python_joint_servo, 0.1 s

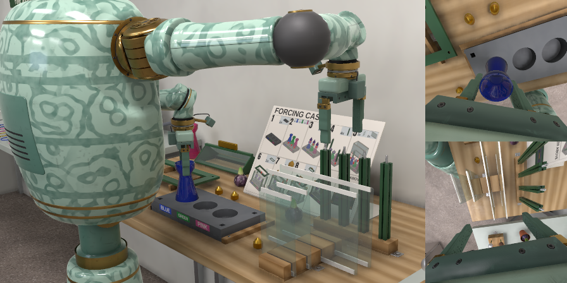R joints 109 77 -106 110 -121 106 -97, 396 -410 318, 0 1 -100, 99 10 0, 110. L joints 47 35 -70 114 93 -119 82, 352 139 130, -2 2 -100, -48 -88 -1, 59. Torso joints 420. Base. Camera -515 -1159 600, 58 78 -24, 79 -61 -5
right.servo_j([1.900, 1.352, -1.856, 1.924, -2.105, 1.843, -1.695])
right.gripper.move(0.110)
left.servo_j([0.819, 0.615, -1.228, 1.985, 1.619, -2.069, 1.425])
left.gripper.move(0.059)
torso.move(0.420)
base.move(0.000, 0.000, 0.000)

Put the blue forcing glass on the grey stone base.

left.servo_j([0.819, 0.614, -1.228, 1.984, 1.619, -2.069, 1.424])
left.gripper.move(0.074)
